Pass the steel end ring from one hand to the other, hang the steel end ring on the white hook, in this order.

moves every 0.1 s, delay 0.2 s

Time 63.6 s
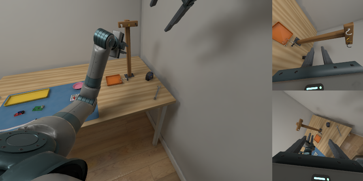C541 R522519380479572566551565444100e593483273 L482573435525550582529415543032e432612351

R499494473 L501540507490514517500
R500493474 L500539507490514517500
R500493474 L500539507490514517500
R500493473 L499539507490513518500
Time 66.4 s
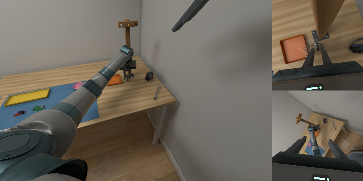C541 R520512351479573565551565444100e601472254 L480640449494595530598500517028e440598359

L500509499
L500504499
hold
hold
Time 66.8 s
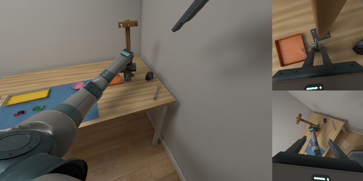C541 R520512351479573565551565444100e601472254 L480644450495595531598500517028e440599359

L500501499500500500472
hold
hold
hold
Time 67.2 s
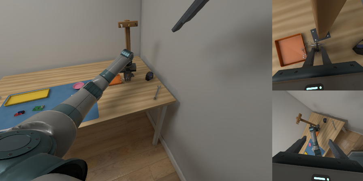C541 R520512351479573565551565444100e601472254 L480644450495595531598500517014e440600359

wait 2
L501496496e500496502
L503490493
L505477486
L506463481500501500500
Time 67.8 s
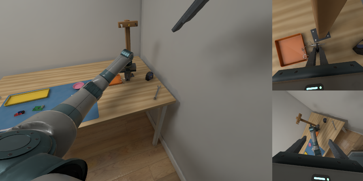C541 R520512351479573565551565444100e601472254 L481644449495595531599500517014e439599359

L505449477500503501500
L501440476500505502500
L494434479501509503500
L486432484502514505500e480472508
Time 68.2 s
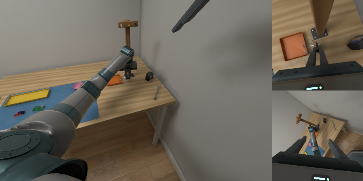C541 R520512351479573565551565444100e601472254 L482635444495595531599500516014e437598359

L480430488503518506500e469460509
L476430490504520506500e460448509
L475429491504520506500e455440506
L475430491504520506500e455437502
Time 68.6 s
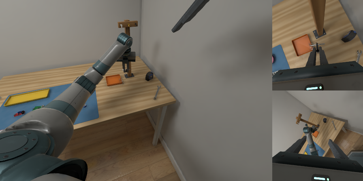C541 R520512351479573565551565444100e601472254 L479613439495594534600505502014e430590361

L475430491504521506500e459436499
L475430491503521506500e463439495
L479432492503520506500e472447494
Re500502503 L485435492503518505500e482452495
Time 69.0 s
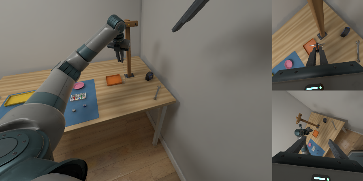C541 R521512351479573565551565444100e601472254 L471591436496591540597513480014e415570362

L493438493503517505500e491458496
L499441494503517505500e498458498
L506451491502517504500e500466498
L513463487502518504500e499472497
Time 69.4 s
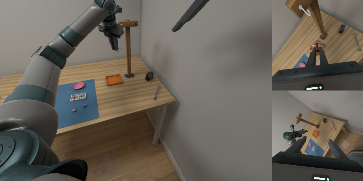C541 R521512351479573565551565444100e601472254 L465566434500590544588521457014e407549360

L523483478500520503500e498482497
L531500471498522503500
L539515464496523502500
L543524460496523502500
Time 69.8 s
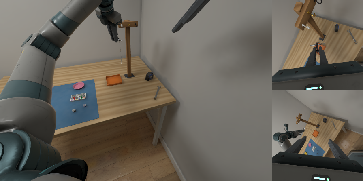C541 R521512351479573565551565444100e601473254 L469556430506589545576525440014e406541359

L546530456495522502500
L548532454494521502500
L549533452493521501500
L550533452493521501500e518514508
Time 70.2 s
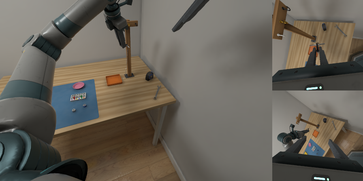C541 R521512351479573565551565444100e601472254 L484564417514591538557524421014e408546360

L550532452493520501500e519514508
L550531453493519501500e524512509
L547530455494517501500
L544529458495516500500
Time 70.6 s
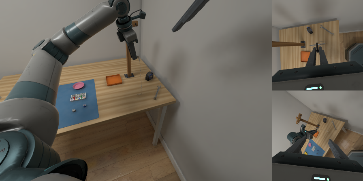C541 R521512351479573565551565444100e601472254 L498574403520594529539519410014e412549362

L541528461496514500500
L539528462496513500500
L539528463496512500500
L537528465497512500500
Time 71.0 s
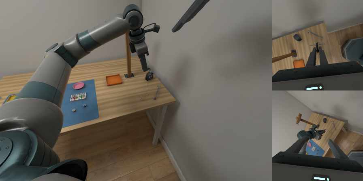C541 R521512351479573565551565444100e601472254 L513584389523595519521514403014e420554365

L531530474497511500500
L523532487497511500500
L509538510497510499500
L496542530497510498500
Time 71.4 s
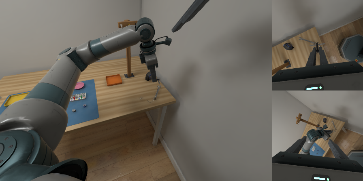C541 R520512351479573565551565444100e601472254 L526596378525596511505510401014e430561367

L487546544497509498500
L484546549497509498500
L484547549498508498500
L485546549498508499500
